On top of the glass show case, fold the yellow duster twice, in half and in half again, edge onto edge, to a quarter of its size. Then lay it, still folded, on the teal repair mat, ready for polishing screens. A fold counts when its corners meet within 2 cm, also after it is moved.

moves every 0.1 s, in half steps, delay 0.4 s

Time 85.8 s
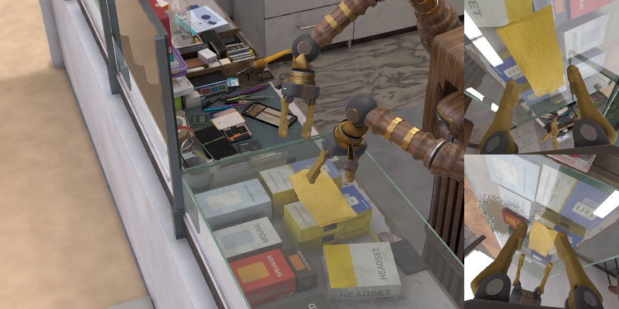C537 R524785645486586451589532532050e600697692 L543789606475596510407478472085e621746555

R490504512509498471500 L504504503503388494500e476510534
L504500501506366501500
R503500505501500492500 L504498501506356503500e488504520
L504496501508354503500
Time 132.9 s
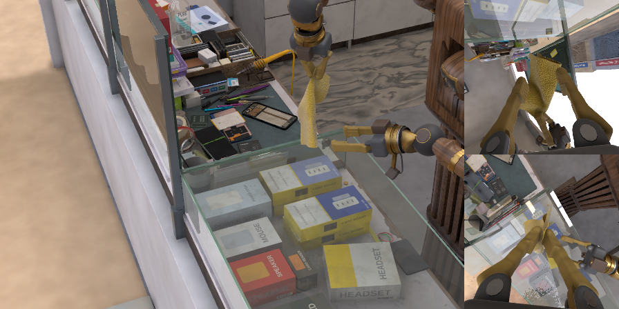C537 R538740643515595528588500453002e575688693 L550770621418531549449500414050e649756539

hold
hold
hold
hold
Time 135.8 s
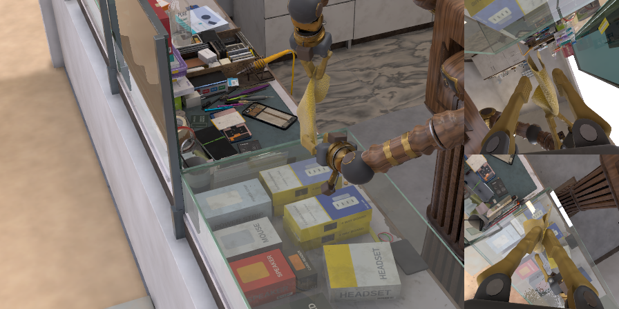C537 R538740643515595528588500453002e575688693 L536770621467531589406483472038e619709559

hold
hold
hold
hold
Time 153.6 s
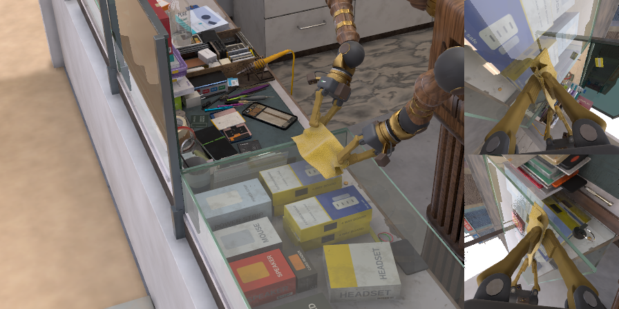C537 R541798670453564440566571524002e573732774 L554798634425565513434429476002e608701584

hold
hold
L504498501
hold
hold
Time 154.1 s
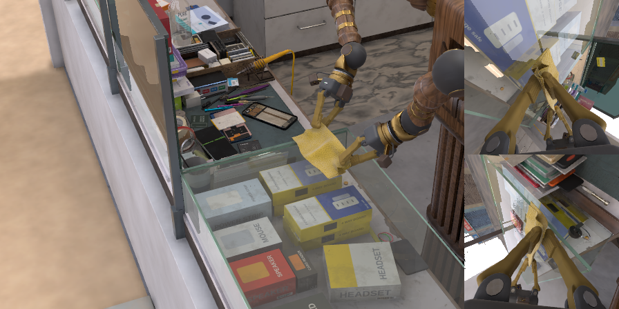C537 R542799670453565440566571524002e573733774 L554799634425565513434429476002e607702584

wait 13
R504500503500500500513 L504498501500500500514
R506498503 L506496501
R511494506500500500522 L512494502500500500524
R523490510 L523490508
R536488514 L540490515
R553486521503500494500 L555486522501500494500e503488509
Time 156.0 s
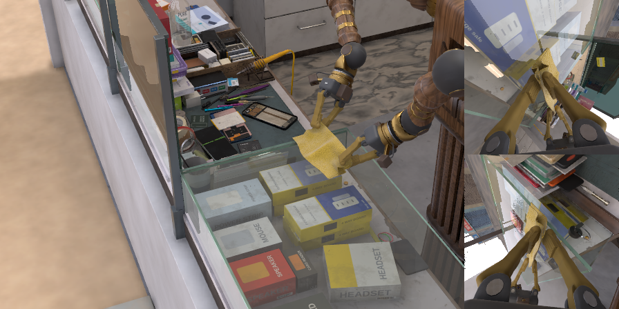C537 R542799670453565440566571524012e573733774 L555799634425565513434429476010e607702584

R563480525504500489512 L563480525504500489512e509474508
R552468519508498477500 L551466521510500479500
R531454509509498469500 L530454513517502472500
R507442497509496461500 L504440501522504467500
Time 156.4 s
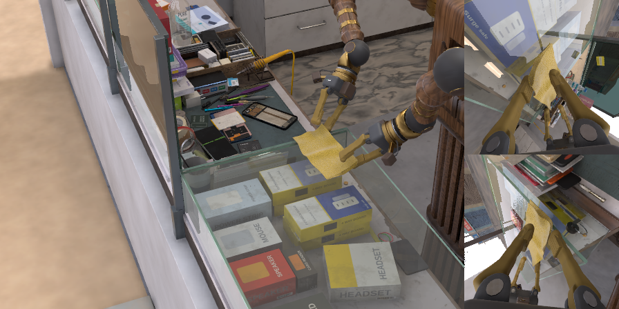C537 R545797672453565440566571524028e574733776 L558798635425565513434429476028e607701584

R486438489509496459500e480422464 L485436493524504464500
R471444481507496457500e470426448 L468444486524504464500
R459456477507498457500e460438434 L458456483524504464500
R456472474507498457500e454454425 L454472482526504464500
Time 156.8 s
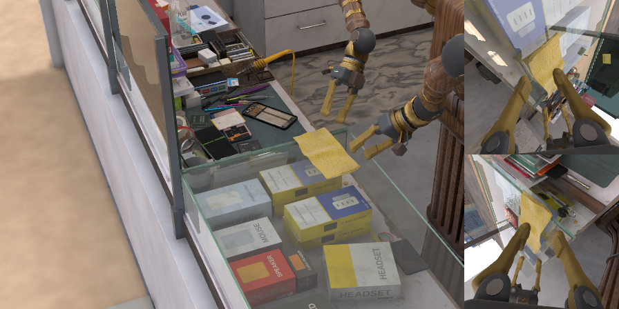C537 R552792674462572442574561527040e577729779 L565793637433572517426438473040e611694584

R460484475507498457500e452476425 L456484482526506464500
R471492479507498457500 L466492486526506464500
R482496485507498459500 L475494490524504466500
R493498491505498470500 L489496494517504474500
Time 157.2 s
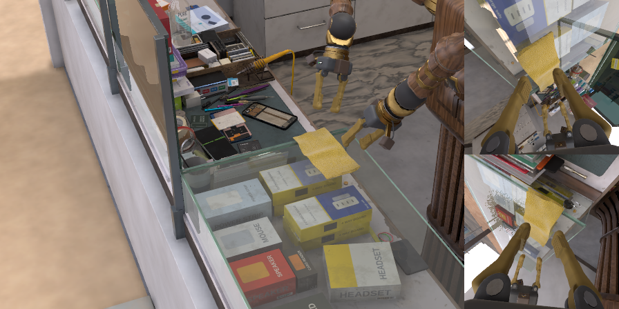C537 R546784672481582445586541531040e576718775 L560785635450582528415459468040e620681583

hold
hold
R506498501500500498500
R504500503
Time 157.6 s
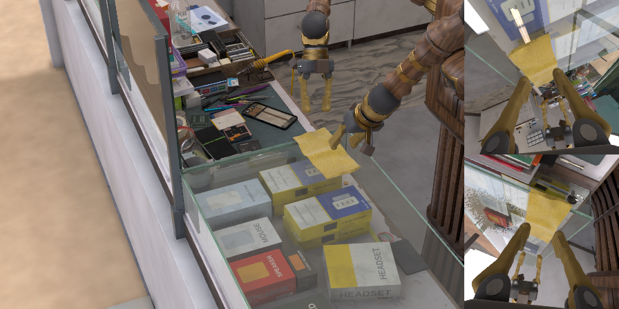C537 R540783669501586449593519533040e570714767 L553783632467585541408481466040e621676596

hold
L504500503
hold
hold
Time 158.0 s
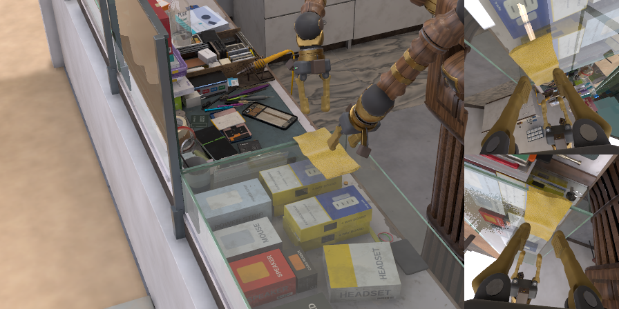C537 R540783668505586449593514534040e569714765 L553783632471586543407486466040e620676601

R505500505 L504500503
hold
L506500503
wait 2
R504498501
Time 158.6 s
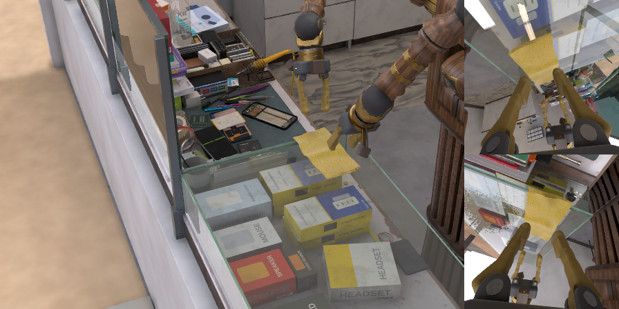C537 R540783668506586449593514534040e569715765 L553783632471586543407486466040e620676601

hold
R503498505499504494514 L501498504502498500505
R503496509497512479500 L498498510504496501500
R499498516497520467526 L493498519506494499500
R498498524496524461500 L489500529508492499500
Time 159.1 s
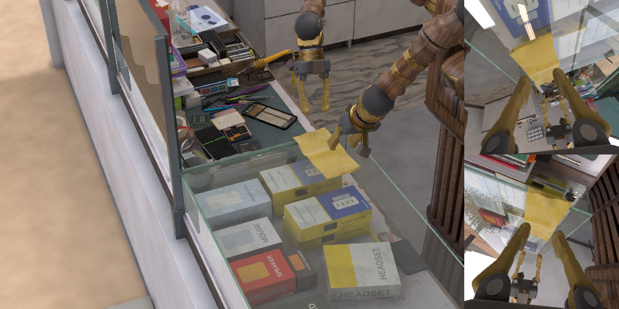C537 R540783668506586449593514534040e569715765 L553783633471586543407486466040e620676601

R495500528495524459500 L486500536508492499500
R494502534495526459500 L485502542510492500500
R492506535495526457500 L482502544510492500500
R490510535497526457500 L482504546510492500500
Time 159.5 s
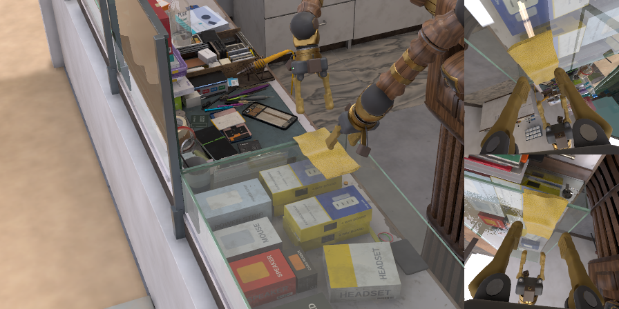C537 R540783670512584447596504527068e569716766 L552783634471585544408487464045e619676601

R490514533497526457500 L482506546508492499500
R491518531497524457500 L482508548508492499500
R491522529495526457500 L482510546510492500500
R492524525495526457500 L482512546510494500500
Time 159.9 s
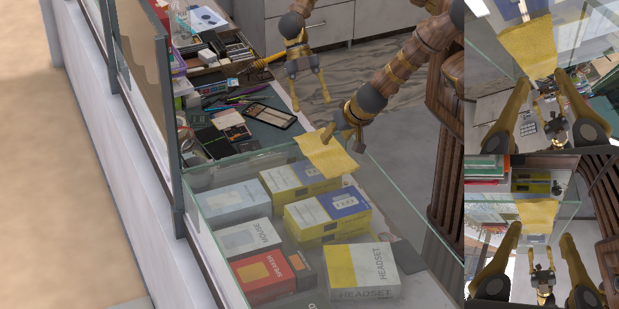C537 R539784675523578442597481513068e570720769 L549784641469583547409489460045e617678602

R492528521495526459500 L483516542510494500500e462552510
R493530519497526459500 L483520540510492500500e462554510
R495532515497526459500 L485524538510492500500e461558505
R496532511497526457500 L486530534510492500500e461560504
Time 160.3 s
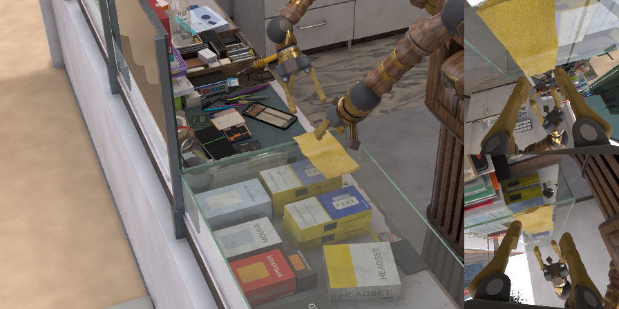C537 R536787679533570437591458501068e570724770 L546785648468581550411492456045e614681605

R497534508495526457500 L489536531508492499500e462564500
R497536504495526457500 L494538523508492499500e463566492
R500536498495526457500 L497538516508492499500e468564486
R501534494497524457500 L500536510510492500500e471564481
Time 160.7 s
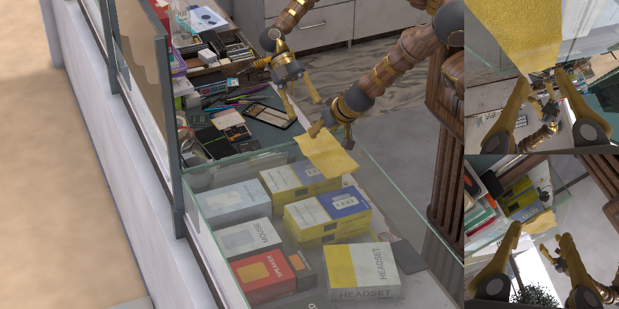C537 R535792682538560429578438490068e570729770 L543788655467578553412495452045e610686605

R504532489497526459500 L503538505
R505530483497526459500 L506540503
R508526477495526459500 L505536505502498500500
R511520473495526457500 L504524513502498500500
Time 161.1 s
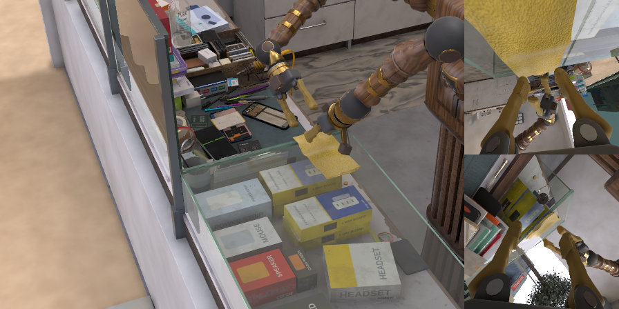C537 R534798682541548422559421482068e569735768 L541794658465576555414498449045e606694602

R513514472495526457500 L498512522
R513506474497526457500 L492506535
R510502479498522465500 L494504535
R506500489498514477500 L498504526
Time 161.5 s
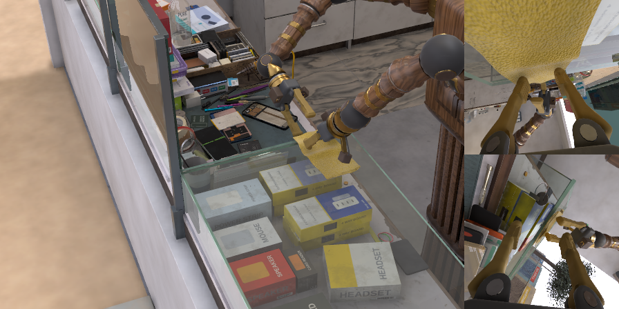C537 R534803679539536415536409478068e568740766 L540800659465575556415500447045e603701597

L502504512
R504498499
hold
hold
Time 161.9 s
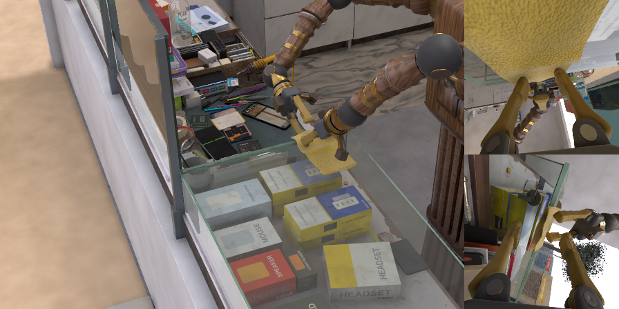C537 R535804675534526410512403477068e568744765 L539801664464574556415500447045e602703601

hold
hold
hold
R504496501
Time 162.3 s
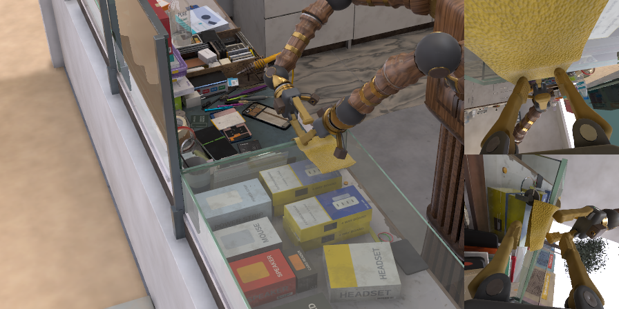C537 R535804674534524409508403477068e568745765 L538801665464574556415500447045e602703603

hold
hold
hold
hold
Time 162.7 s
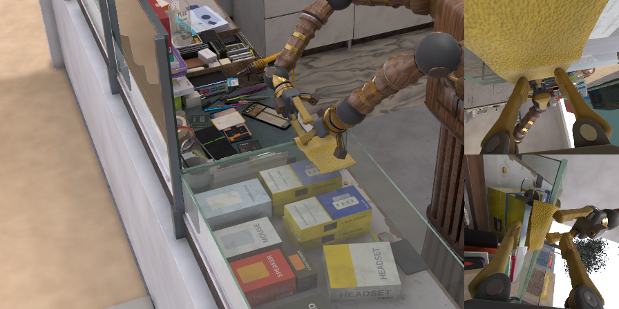C537 R535804674534524409508403477068e568745765 L538801665464574556415500447045e602703603

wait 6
R509500483500500500497
R515502470500500500486
R515498472e486520465
R508492487500500500481
R504486503
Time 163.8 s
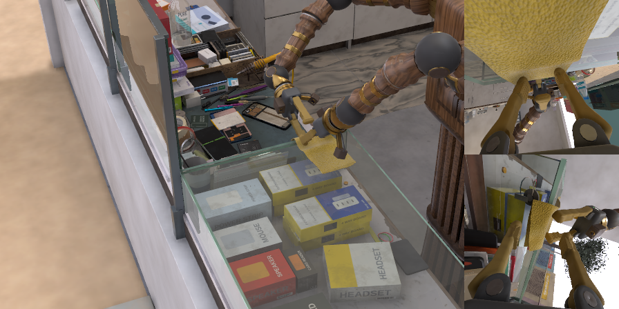C537 R535804674534524409508403477068e568745765 L538801665464574556415500447045e602703603

R500486512500500500476
R500486514
R500490514500500500472
R500496510
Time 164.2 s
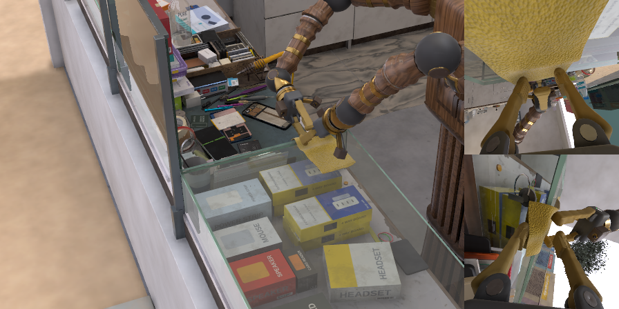C537 R537804670534524409508403478038e567746764 L538801665464574556415500447045e602703603

R501502506
R501502504
R502498502
hold
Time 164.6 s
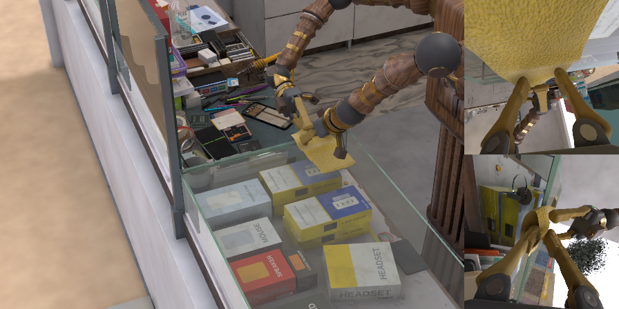C537 R536802672534524409508403478003e568745765 L538801665464574556415500447045e602703603

R504496503
R504496503
hold
hold
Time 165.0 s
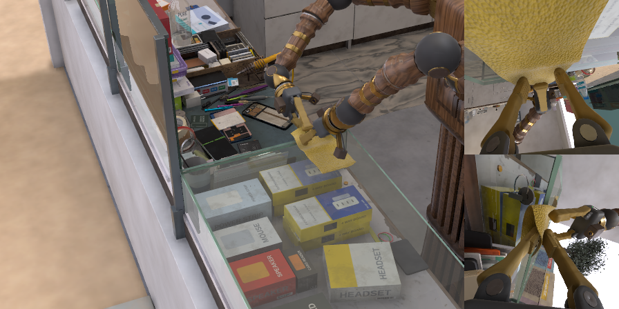C537 R536802673534524409508403478002e568745765 L538801665464574556415500447045e602703603

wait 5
R504494503500500500518
R501492506500500500540
R500490514500500500540
R497494520502500500540
R497502520502500500526 L509504495
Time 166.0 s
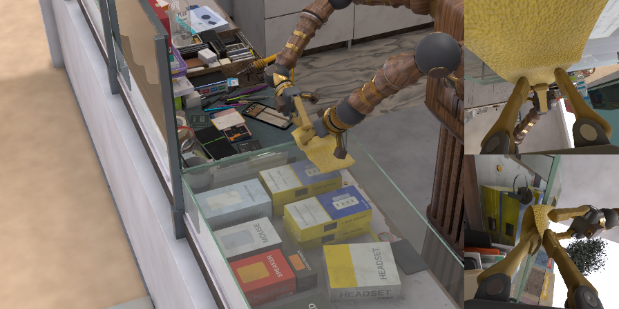C537 R536802673534524409508403478002e568745765 L538801665464574557415500447045e602703603

R497510516 L510504491
R504520503500500500500 L513504486
R510524488 L513504484
R518516468 L513504486
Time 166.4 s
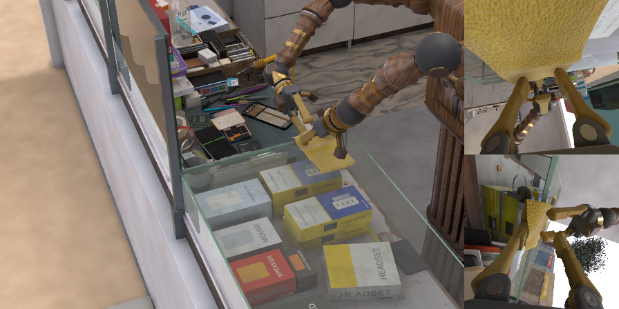C537 R535801674534524409508403478054e568744766 L538801665464574557415500447045e602703603

R521506457
R518498465
hold
hold
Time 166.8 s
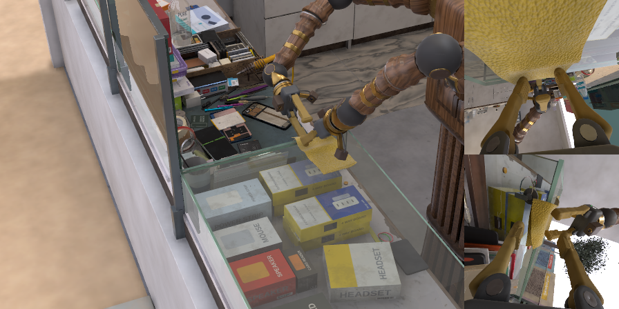C537 R535804675534524409508403477060e568745765 L539801664464574556415500447045e602703601

hold
hold
hold
R504494503500500500488
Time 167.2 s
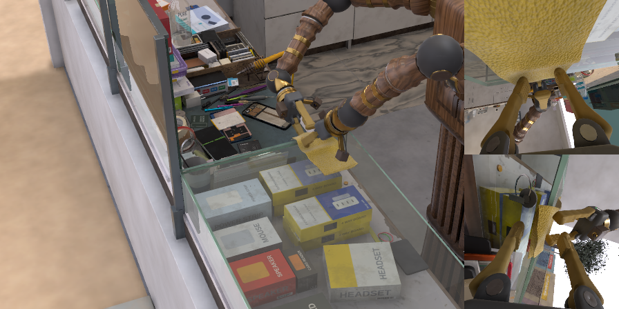C537 R537804670534524409508403477060e567746763 L539801663464574556415500447045e602703600

R503488505500500500473
R501484506
R501484506500500500460
R501488506500500500460
R501494508500500500460
